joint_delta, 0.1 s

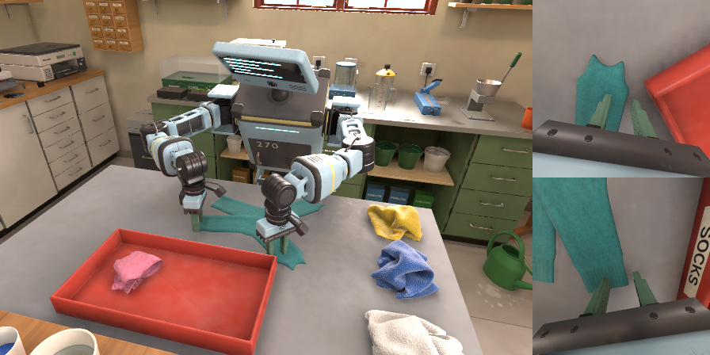R joints 120 31 -82 85 86 -95 -47, 589 -166 826, 1 0 -100, 98 20 1, 40. L joints 130 13 -99 58 -82 86 -90, 652 102 821, 0 1 -100, 71 -71 -1, 35. Torso joints 287. Base. Camera 1344 219 1476, -84 -19 -50, -23 97 2

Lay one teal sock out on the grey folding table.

R503501482502503518503500 L497503493505501491502500 T498 B500500500
